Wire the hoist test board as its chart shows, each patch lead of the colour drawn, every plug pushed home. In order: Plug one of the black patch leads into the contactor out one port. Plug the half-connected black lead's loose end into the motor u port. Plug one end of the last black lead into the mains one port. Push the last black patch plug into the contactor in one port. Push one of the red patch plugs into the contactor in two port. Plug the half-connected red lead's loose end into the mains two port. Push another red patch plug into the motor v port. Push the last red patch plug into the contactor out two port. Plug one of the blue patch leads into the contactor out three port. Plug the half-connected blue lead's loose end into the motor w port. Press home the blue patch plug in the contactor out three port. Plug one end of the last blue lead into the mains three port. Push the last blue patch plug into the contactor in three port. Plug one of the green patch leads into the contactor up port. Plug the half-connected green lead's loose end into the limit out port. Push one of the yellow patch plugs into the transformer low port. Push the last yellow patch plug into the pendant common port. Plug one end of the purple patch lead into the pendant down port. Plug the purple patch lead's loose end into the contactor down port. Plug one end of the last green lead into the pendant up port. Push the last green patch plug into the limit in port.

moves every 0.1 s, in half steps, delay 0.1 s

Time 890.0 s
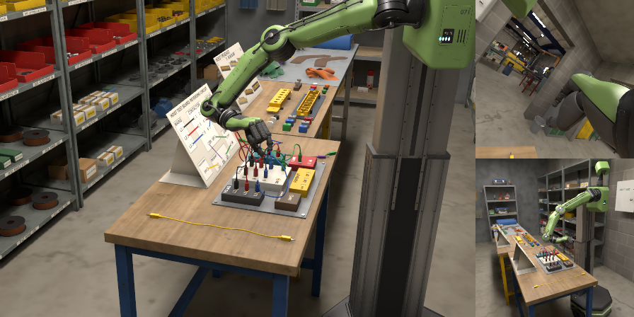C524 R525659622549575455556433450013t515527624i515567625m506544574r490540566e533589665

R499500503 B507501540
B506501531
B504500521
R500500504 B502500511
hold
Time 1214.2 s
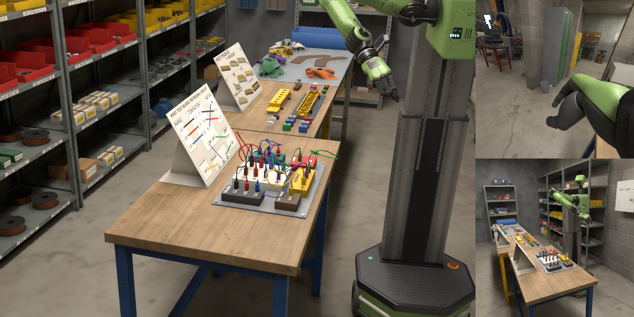C524 R623623656548586481492483402012t515527625i515566626m506543574r490540566e576545745

R499468504e497464501
R499476502e500474500
R500482500e500482500
R501488498
hold
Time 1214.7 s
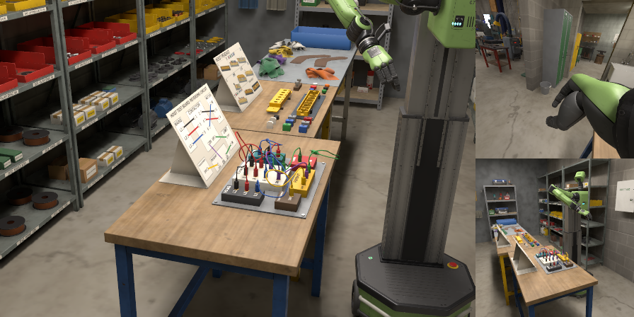C524 R622616657548586482491484402012t515527625i515566626m506543574r490540566e576539745

hold
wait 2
R500492500e500492500
R500488500e500488500
R500490500
hold
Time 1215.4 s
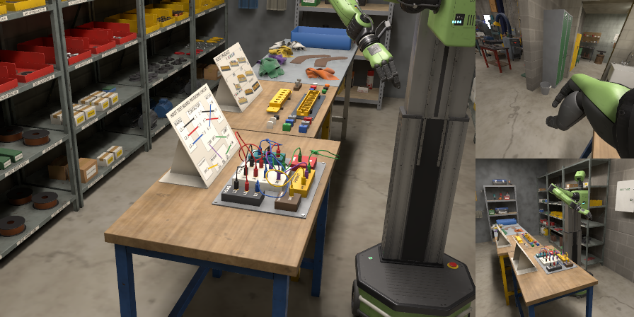C524 R622614657548586481491484402012t515527625i515566626m506543574r490540566e576537745

hold
R501518509500496506500
R501540522500492513500
R499558532498488518500
R496568539497486525500
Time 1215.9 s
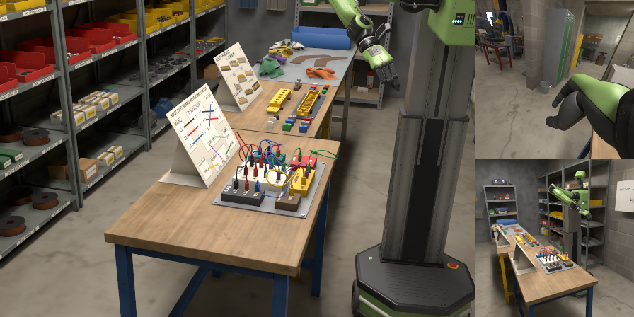C524 R622620660544588483496483402012t515527625i515566626m506543574r490540566e574541746

R495576549498484529500
R495580556497482531500
R496580558499480532500
R495576560499480532500
R493570559501480532500
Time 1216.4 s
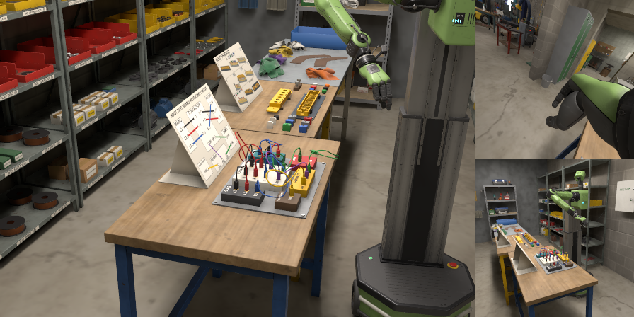C524 R620641674522597486516482403012t515527625i515566626m506543574r490540566e572555752

R492566563501480532500
R491562565502480530500
R491558565504480531500
R490554564506480532500
R489552566506480532500
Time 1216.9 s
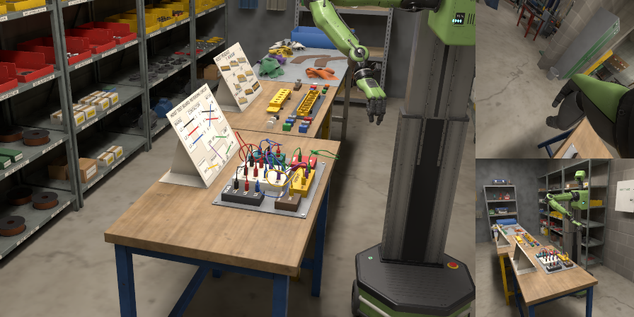C524 R617658690496599489537491408012t515527625i515566626m506543574r490540566e572566762

R487548565506480530500
R486544567506480530500
R486540567508482531500
R486538567510482531500
R484538567511482529500
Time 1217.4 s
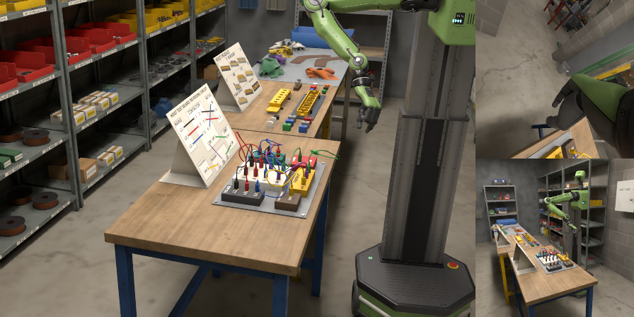C524 R612670708470595491553509415012t515527625i515566626m506543574r490540566e576576777

R483536566511482527500
R482532568513482528500
R482530568515482529500
R483530566515484529500
R483532566516486527500
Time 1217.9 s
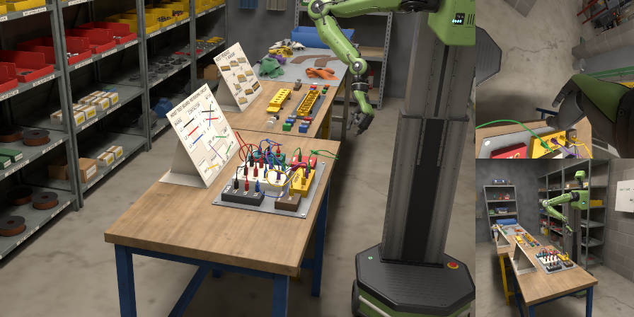C524 R607678725448585494561532427012t515527625i515566626m506543574r490540566e584584793

R483532566518486526500
R486532563519486524500
R487532559522488523500
R487530553522488523500
R489526549525486520500
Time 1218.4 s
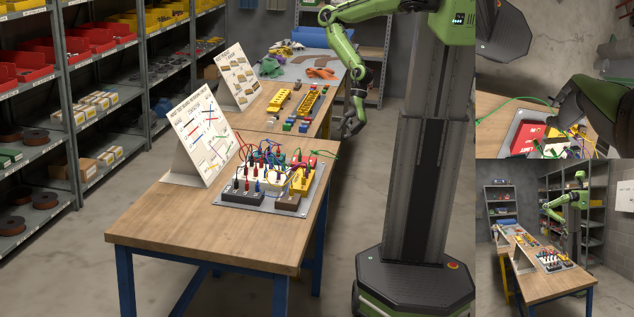C524 R602686742431572501558557442012t515527625i515566626m506543574r490540566e599594808

R492524546525484518500
R494522540526482516500
R493522536527482514500
R494518534528482512500
R495516530528482510500
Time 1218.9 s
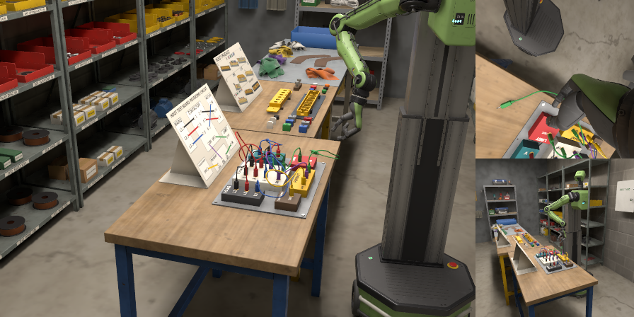C524 R599692753420560504556576467012t515527625i515566626m506543574r490540566e611602814

R495514526529482508500
R494514521529482508500
R495512519530480506500
R494510517530480505500
R493508514530480505500
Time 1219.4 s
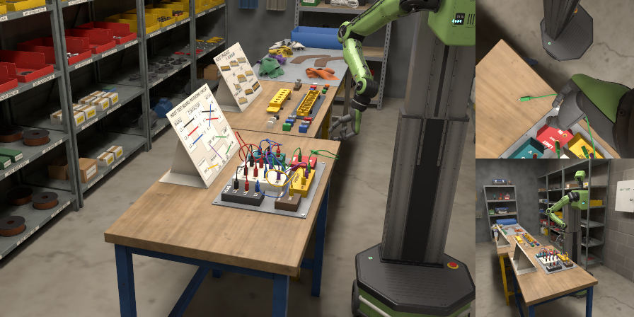C524 R597696760415553505553585498012t515527625i515566626m506543574r490540566e618610813

R492506510529480502500
R493504508530482500500
R492502505530482500500
R490502503530480498500
R489500502530480498500
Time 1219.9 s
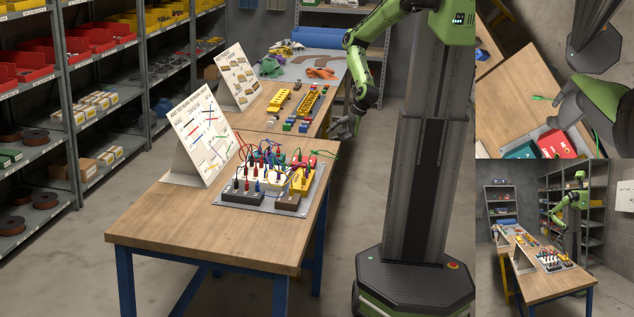C524 R595697762414551503549582530012t515527625i515566626m506543574r490540566e622616810

R487500500530482498500
R487500500531484496500
R488500498532484494500
R488500498531484492500
R489504500531486492500
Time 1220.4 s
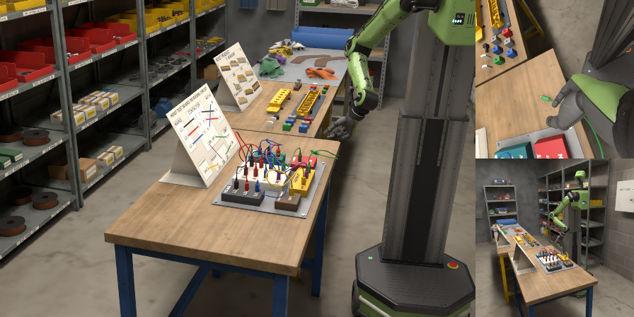C524 R592697762416553504545567559012t515527625i515566626m506543574r490540566e623622804

R489506500531490490500
R490508498531492490500
R490508498532494488500
R492510499533496486500
R492514497531498486500
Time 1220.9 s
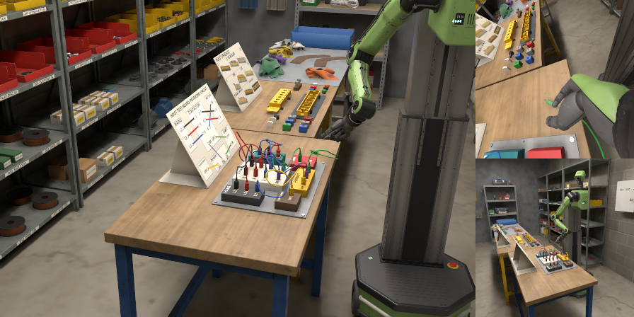C524 R590699762420559513544542579012t515527625i515566626m506543574r490540566e624629794

R492518497531500486500
R494520498529504485500
R497522497528508487500
R499522497526510488500
R499522497520512490500
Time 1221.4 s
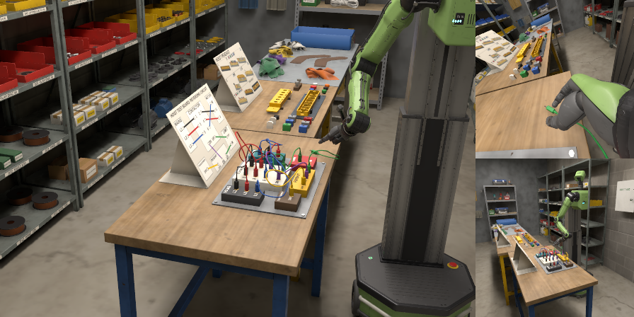C524 R588705762429563532551514585012t515527625i515566626m506543574r490540566e626636780

R501520498518512492500
R503514499513510494500
R504510499508506496500
R503506499503504499500
hold
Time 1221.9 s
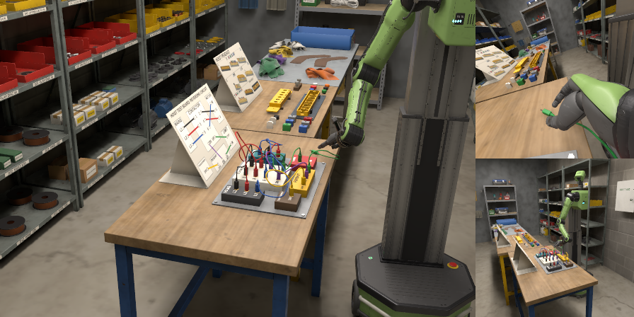C524 R589709763436562545558500582012t515527625i515566626m506543574r490540566e626639771

R500500500500500500500
hold
hold
R501498503
R502498505
R504500508
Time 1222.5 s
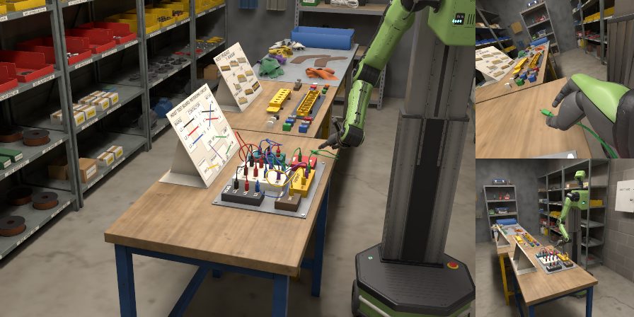C524 R589709763436562545558500582012t515527625i515566626m506543574r490540566e626639772

R504500508
R504500508497498501500
R503500510
R505502510497498501500
R505502510498498499500
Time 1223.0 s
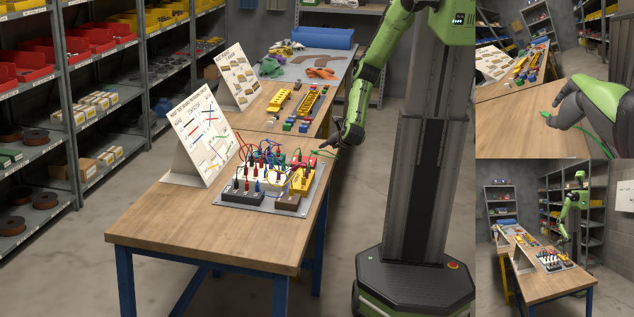C524 R590709765435562544557502582012t515527625i515566626m506543574r490540566e627638775

R505502510498498499500
R505500508
R505500508498498499500
R505500510
R505500510497498501500
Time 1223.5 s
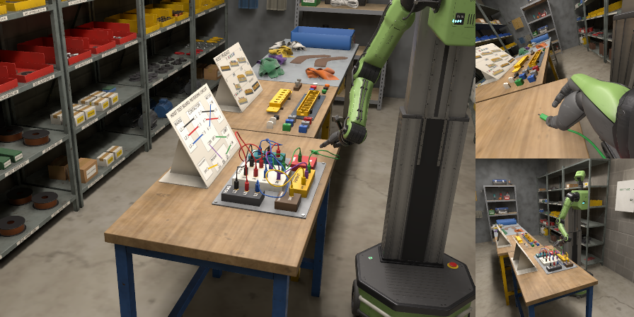C524 R591709768434563542555503583012t515527625i515566626m506543574r490540566e628637778

R505500508
R505500510
R505500510498498499500
R505500508
R507500509
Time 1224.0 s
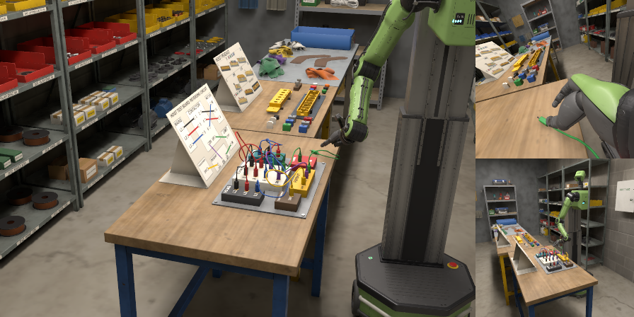C524 R592709770434564539554504584012t515527625i515566626m506543574r490540566e628636782

R505500508497500501500
R505500508497498501500
R504500508
R504500508
R502500505498500499500
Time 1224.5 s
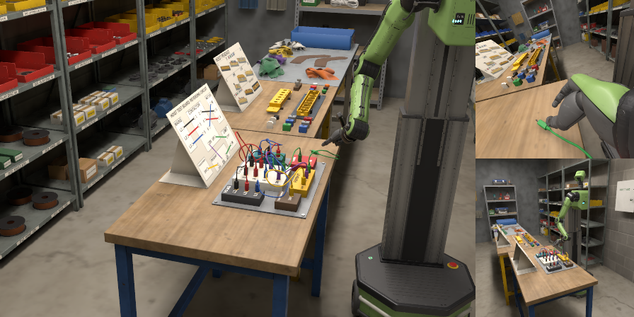C524 R594709772433564538553506584012t515527625i515566626m506543574r490540566e629636785

R503500503
hold
R500500500500500500500
R500500500
hold
B501500499
B508500491
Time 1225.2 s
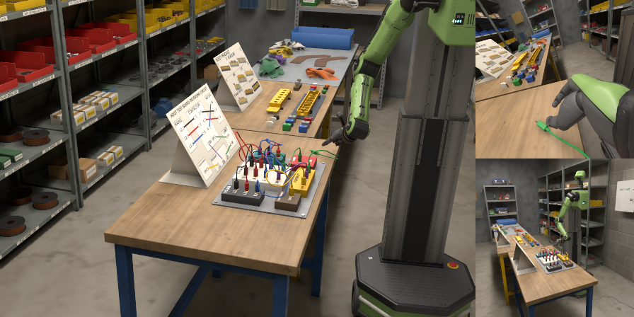C524 R594709773433564537553506585012t515527625i515566626m506543574r490540566e629636785

B522500475
B538499458
B550498445
R498500493 B556497439
B556497440
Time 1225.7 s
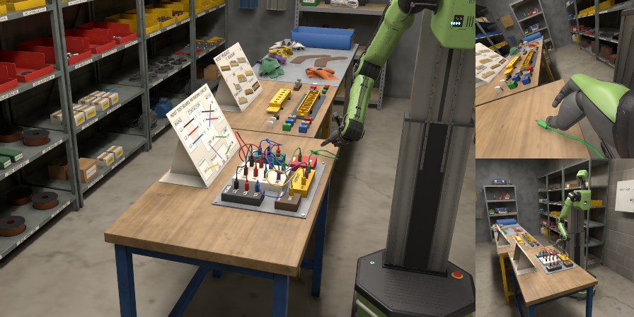C524 R592709769439564547565506576012t515527625i515566626m506543574r490540566e629635777

B551497446
B539498458
B524499475
hold
R504500502
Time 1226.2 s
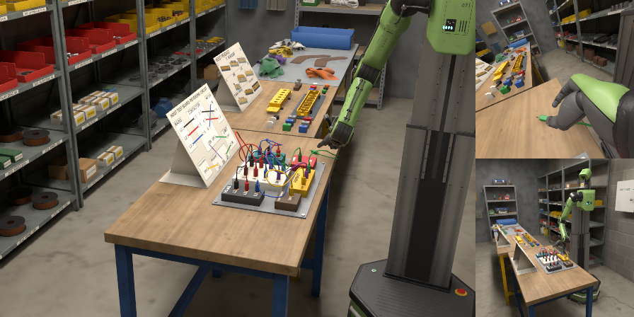C524 R589709766446564555574506567012t515527625i515566626m506543574r490540566e627635769

hold
hold
R498500498
hold
hold
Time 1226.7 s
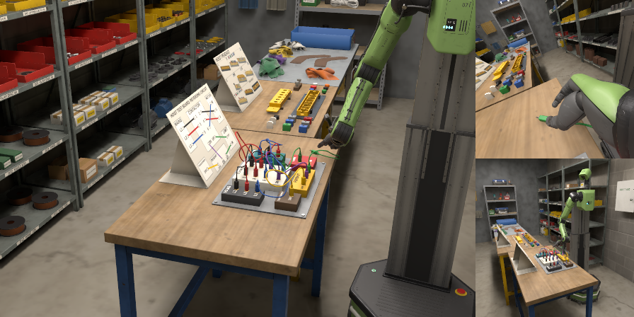C524 R589709766446564554574506567012t515527625i515566626m506543574r490540566e627636769

hold
hold
hold
R502498500
R504496500
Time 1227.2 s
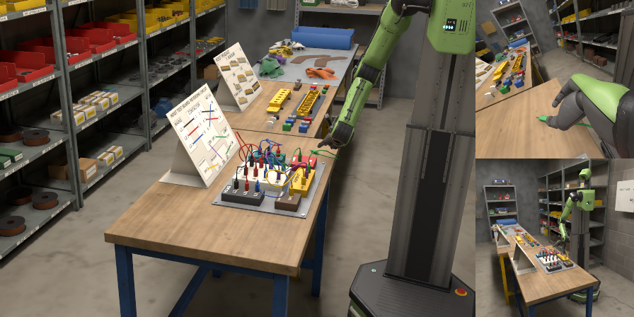C524 R590709767446564554574506567012t515527625i515566626m506543574r490540566e627635769

hold
R504496500498498500500
R504496500
hold
R502500500
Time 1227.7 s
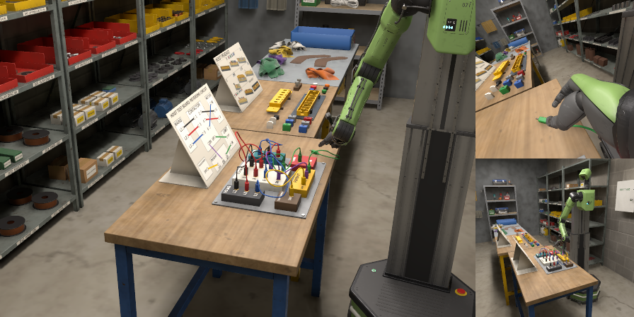C524 R591708767446565553574507567012t515527625i515566626m506543574r490540566e628635770

hold
R502498500
R500494498498498502500
R500488496496496502500
R502484494494494502500
R504478494492494501500
R505474492492492503500
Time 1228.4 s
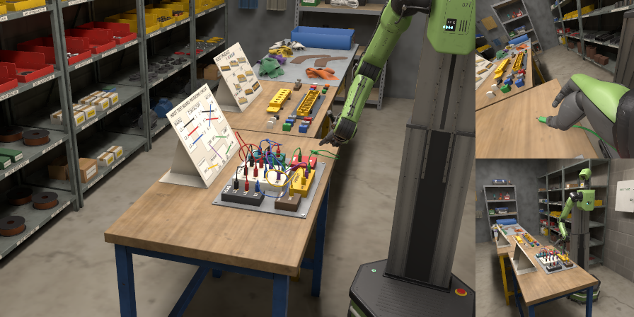C524 R591706766443566549572510569012t515527625i515566626m506543574r490540566e629633774

R505472492492492503500
R503474492492494503500
R500488496498498502500
R498504500504504498500
R494520502510508497500
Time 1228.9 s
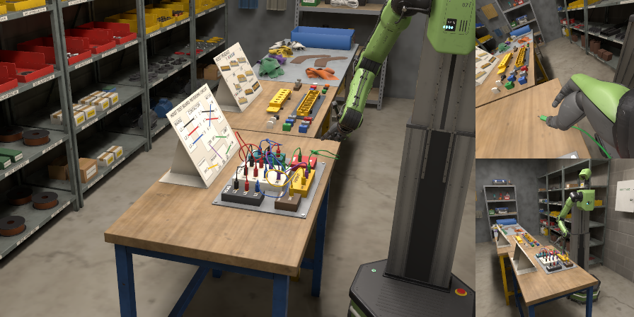C524 R592701764440567543568515572012t515527625i515566626m506543574r490540566e629631778

R492530501514512497500
R494532502514514497500
R496528502514512497500
R500520500510510497500
R502514500508508497500
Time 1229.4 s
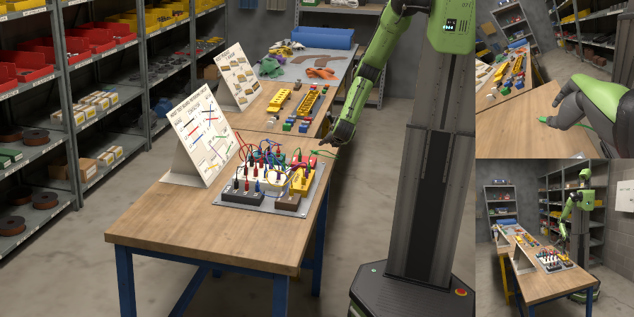C524 R590708765447563557576504565012t515527625i515566626m506543574r490540566e627636767

hold
hold
hold
R500502502
R498504506502500500500
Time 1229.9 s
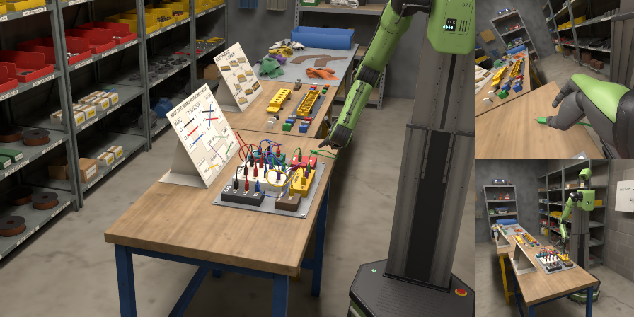C524 R590709765449562560577502563012t515527625i515566626m506543574r490540566e626637765

R493504508
R493504508
R493506508
R493506508502500500500
R491506507
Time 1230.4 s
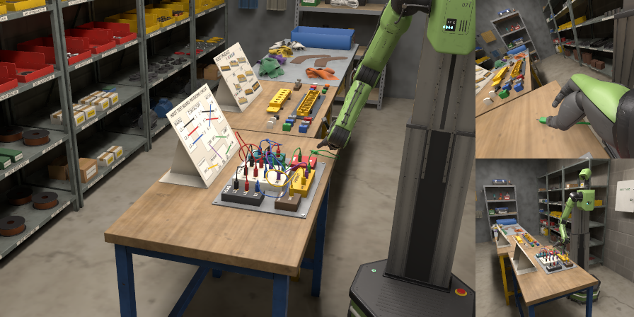C524 R589710768449561561578501563012t515527625i515566626m506543574r490540566e625637764

R491508507
R491510509502500500500
R493508512
R493508510
R491510509
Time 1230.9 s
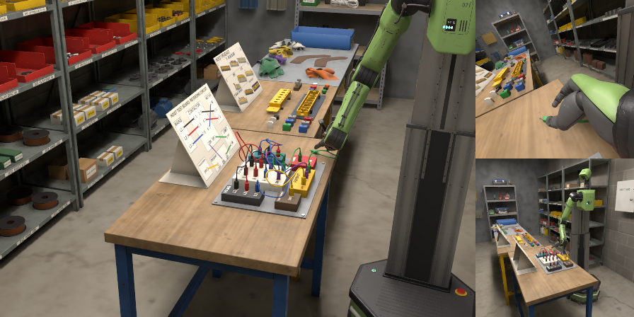C524 R587713770450560562578500563012t515527625i515566626m506543574r490540566e624637763

R491510509
R493510510
R495510508500502500500
R496510506
R496510506
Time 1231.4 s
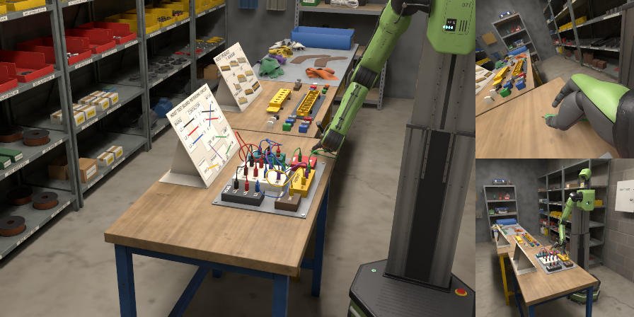C524 R585715772450560562578500562012t515527625i515566626m506543574r490540566e623638761

R496510506500500498500
R498510504
R498510502
R498508502498500500500
R498506502
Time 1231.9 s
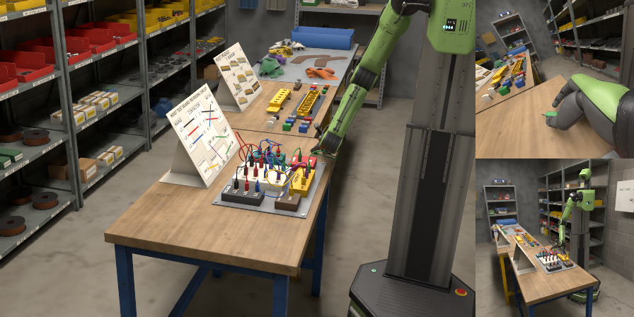C524 R584718774451561562578500562012t515527625i515566626m506543574r490540566e622638759

R500506502
R500506500
R500506500500500498500
R500506500
R500504500498500500500
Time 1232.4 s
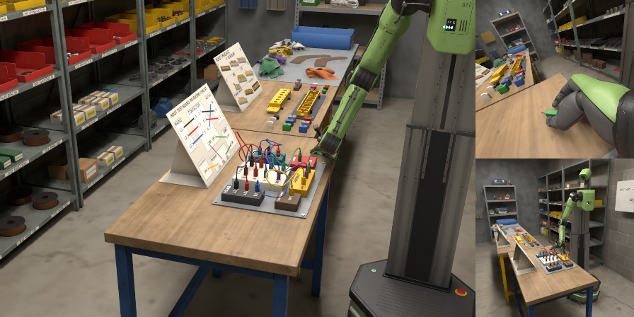C524 R584719774451561562578499562012t515527625i515566626m506543574r490540566e621638758

R500504500
hold
R502502498
Rt499505500i500494500
Rt499506500
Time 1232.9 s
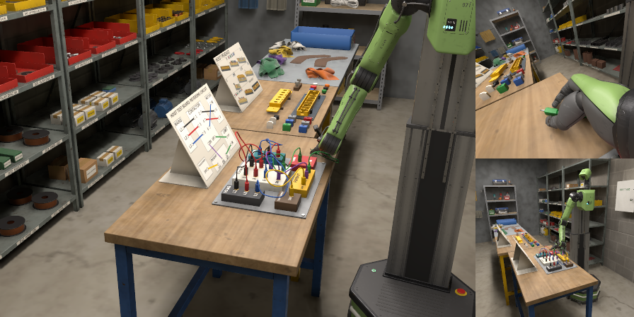C524 R584720774451562562578500562012t516528625i516565626m506543574r490540566e622638758

Rt499506500i500493500
Rt499506499i501492499
Rt499506499i501493499
Rt499502499i500497499
Rt499510497i501490497m500500499r500500499
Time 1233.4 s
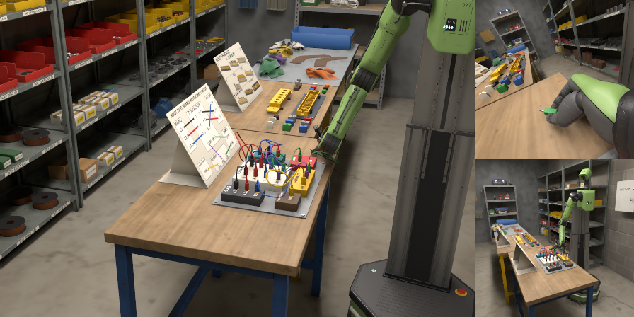C524 R584720774451562562578500562002t516533625i516558626m506543574r490540566e622638758

Rt500518494i503481493m500500497r500500497
Rt501524491i504476490
R500498500m500500497r500500497
R500496500t501521492i503480491m500500497r500500497
R500492502502500500500t501518494i501482493m500500497
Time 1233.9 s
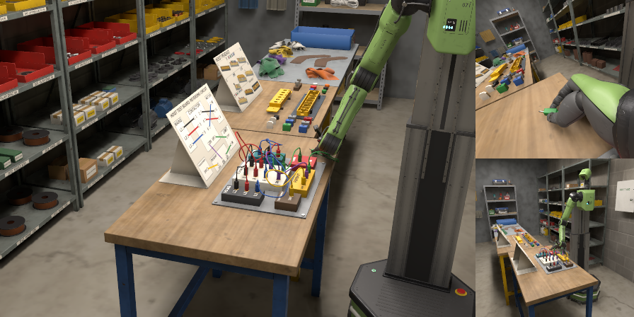C524 R584720774451562561578500562000t515535624i520556626m506543570r490540562e622638758

R500488500t501511497i498489496m500500497r500500497
R500486500502500502500m500500497
R502484500504500502500i500488496m500500497r500501497
R502484498m500500497r500501497
R500484496
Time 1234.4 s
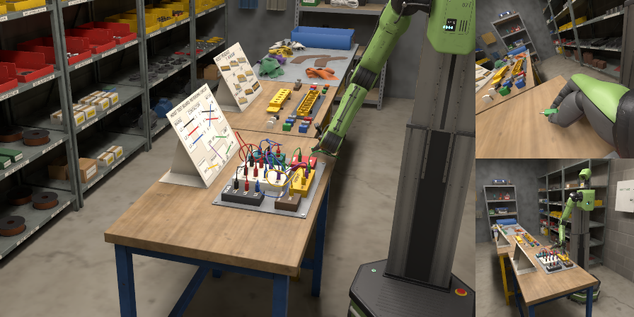C524 R584716774450560563578499562001t513534624i516557626m507543566r490541558e622638760

R500484496t503513497m500501498r500501498
R502484498500498502500
R504486498
R504484496500498502500
R504484494500498500500
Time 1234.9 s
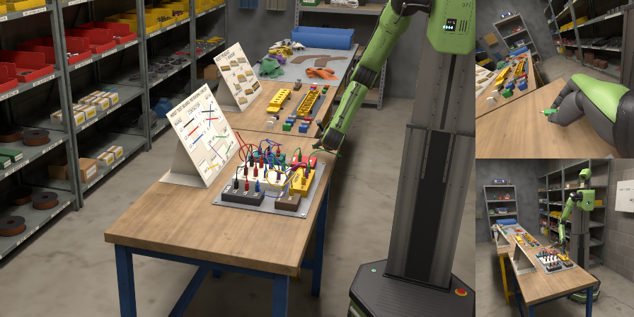C524 R585712772449559562577500564001t514534625i516557626m507545564r490542556e623637764

R504484496500498500500
R504484496500496500500
R504484494498496502500
R506486494498496502500
R506484494498496500500
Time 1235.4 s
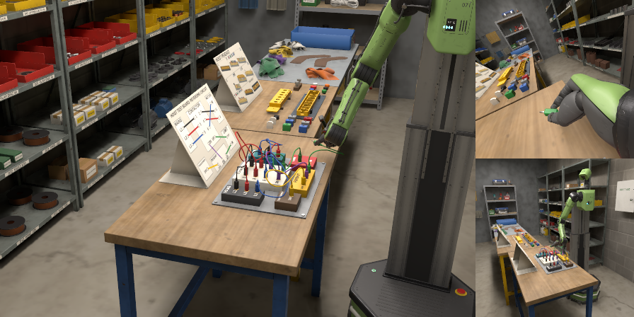C524 R586708771447560560575502566001t514534625i516557626m507545564r490542556e624635768

R506484494498496500500
R506484494496496500500
R506486494496496502500
R504488496
R502492496498498500500
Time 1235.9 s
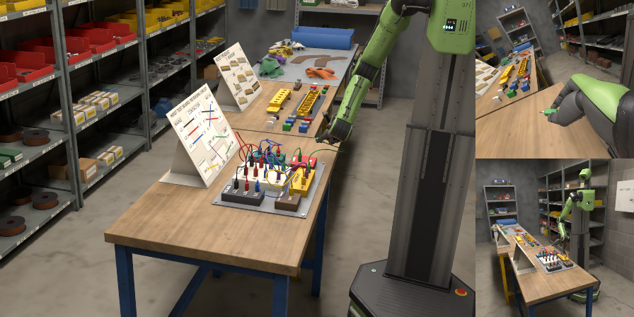C524 R587705770444561556573504568001t514534625i516557626m507545564r490542556e625634772

R502494496
hold
hold
hold
R511500489494500504500
R522502473487502507500
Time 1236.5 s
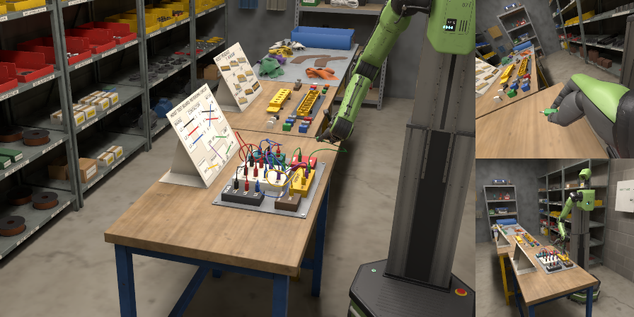C524 R588704769444562555573504569001t514534625i516557626m507545564r490542556e626633773

R531502462481504511500
R533504456475504512500
R533504454471506514500
R533504456469508516500
R529502460469508516500
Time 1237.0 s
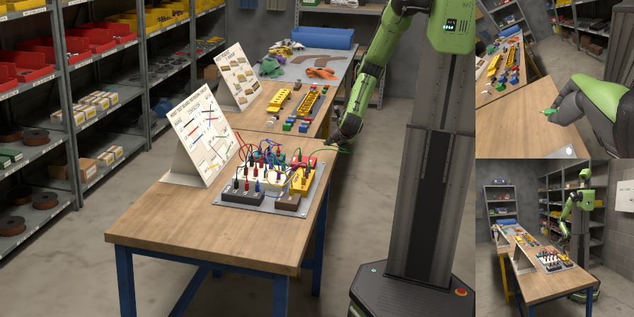C524 R595705758439566544574526562001t514534625i516557626m507545564r490542556e633633775

R527502462469508516500
R522502465467508516500
R520502467467508514500
R518504471467508514500
R516504473467510514500
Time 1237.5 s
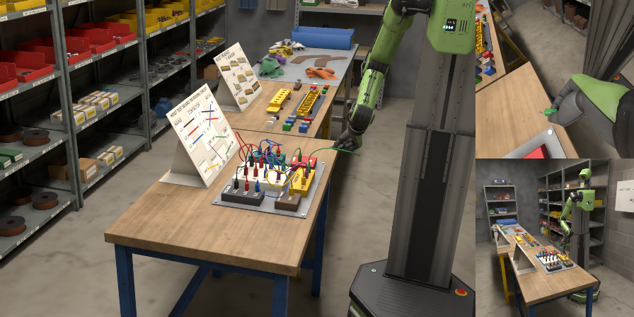C524 R601705748433568529572552545001t514534625i516557626m507545564r490542556e639631780

R512502475467510514500
R512500477467508512500
R510500477465508510500
R509498479465508510500
R507498478465510510500
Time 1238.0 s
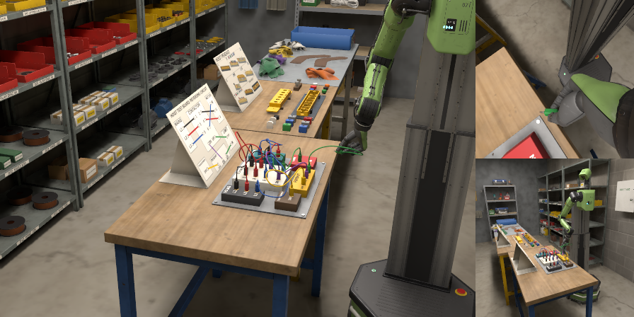C524 R604706741427567515568570519001t514534625i516557626m507545564r490542556e642626787

R507496480465508508500t502515495i503485494m500501499r500501500
R507496480464508506500t501512496i502487495
R505494480464508506500t502512496
R503492482464508504500
R501492482464506504500
